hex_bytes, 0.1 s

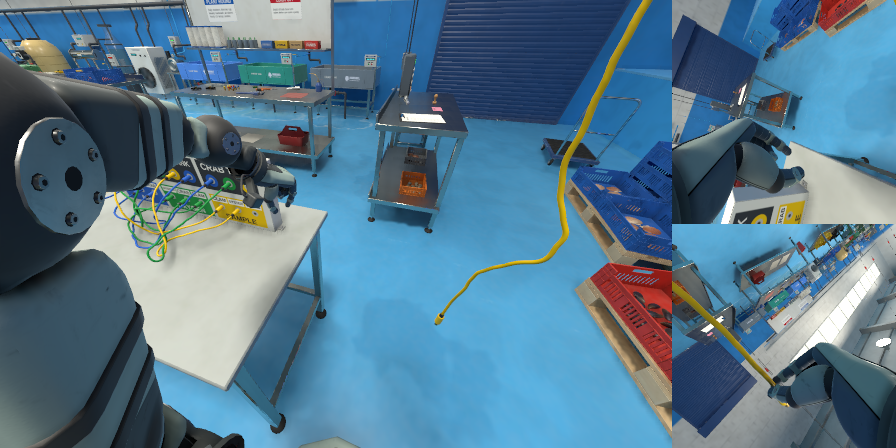R 261 -72 277, 74 2 68, -68 -2 74, 0, tips 10 30 105, 14 45 106, 6 38 53, -9 36 47. L -121 290 407, -14 98 15, -70 1 -71, 11, tips 13 -23 104, 13 -56 105, 6 -36 63, -8 -34 56. Base. Head 20 40. Camera 1371, 0 64 77, 100 0 0

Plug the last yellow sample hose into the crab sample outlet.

800800800800800800FFF800800800800800800800800800800800800800800800800800800DD1800800800800800800800800800800800800800800800800800
